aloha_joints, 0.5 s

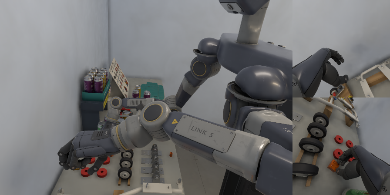R joints 43 33 -47 61 60 -76 -79, 507 -219 862, 0 0 -100, 35 94 0, 13, tips 15 33 125, 24 61 126, 6 61 125, -10 40 66, -22 40 59. L joints 81 99 -93 126 42 -48 70, 492 269 1193, 37 0 -93, -93 0 -37, 41, tips 15 -19 124, 24 -75 126, 7 -75 126, -10 -40 66, -21 -39 60. Torso joints 715. Base. Camera 350 659 1568, -2 -91 -42, -100 -1 6
[1.406, 1.728, -1.615, 2.191, 0.728, -0.835, 1.215, 0.43, 0.015, -0.019, 0.124, 0.024, -0.075, 0.126, 0.007, -0.075, 0.126, -0.010, -0.040, 0.066, -0.021, -0.039, 0.060, 0.751, 0.573, -0.821, 1.067, 1.048, -1.327, -1.377, 0.13, 0.015, 0.033, 0.125, 0.024, 0.061, 0.126, 0.006, 0.061, 0.125, -0.010, 0.040, 0.066, -0.022, 0.040, 0.059, 0.715, 0.000, 0.000, 0.000]

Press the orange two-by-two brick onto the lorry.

[1.405, 1.728, -1.615, 2.191, 0.728, -0.835, 1.215, 0.44, 0.015, -0.018, 0.124, 0.024, -0.075, 0.126, 0.006, -0.075, 0.126, -0.010, -0.040, 0.066, -0.021, -0.039, 0.059, 0.769, 0.592, -0.809, 1.176, 1.038, -1.412, -1.293, 0.52, 0.015, 0.014, 0.125, 0.024, 0.080, 0.126, 0.006, 0.079, 0.125, -0.010, 0.040, 0.065, -0.022, 0.040, 0.059, 0.715, 0.000, 0.000, 0.000]
